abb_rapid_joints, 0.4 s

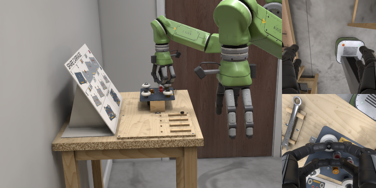R joints 20 8 33 68 126 140 -13, 516 -354 899, 0 0 -100, -48 88 0, 7, tips 18 -11 129, 18 12 129, -18 6 126, -18 -6 127. L joints 29 -36 90 64 73 -162 134, 386 363 1009, 0 0 -100, 0 -100 0, 126, tips 18 74 147, 18 -74 147, -18 -74 147, -18 74 147. Torso joints 771. Base. Camera 584 1164 1336, 2 -95 -30, -100 -1 -5
T_ROB_R: MoveAbsJ [19.9,8.2,32.8,68.0,126.1,140.1,-12.7], vmax, fine, tool0;
T_ROB_R: g_MoveTo 6.9;
T_ROB_R: Set_thumb [18.2,-11.3,129.0];
T_ROB_R: Set_index [18.4,11.6,129.3];
T_ROB_R: Set_middle [-18.4,5.6,126.5];
T_ROB_R: Set_ring [-18.4,-5.5,126.8];
T_ROB_L: MoveAbsJ [28.6,-35.8,90.0,63.6,72.8,-162.4,134.1], vmax, fine, tool0;
T_ROB_L: g_MoveTo 126.1;
T_ROB_L: Set_thumb [18.4,74.0,146.6];
T_ROB_L: Set_index [18.4,-74.1,146.5];
T_ROB_L: Set_middle [-18.4,-74.1,146.5];
T_ROB_L: Set_ring [-18.4,74.1,146.5];
Set_torso [770.6];
Set_base [0.0,0.0,0.0];

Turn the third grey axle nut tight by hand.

T_ROB_R: MoveAbsJ [21.8,13.2,24.1,72.8,124.5,142.3,38.3], vmax, fine, tool0;
T_ROB_R: g_MoveTo 0.0;
T_ROB_R: Set_thumb [18.1,-3.1,124.5];
T_ROB_R: Set_index [18.4,-2.2,121.8];
T_ROB_R: Set_middle [-18.4,-2.4,122.8];
T_ROB_R: Set_ring [-18.4,3.5,122.2];
Set_base [0.1,-0.1,0.0];
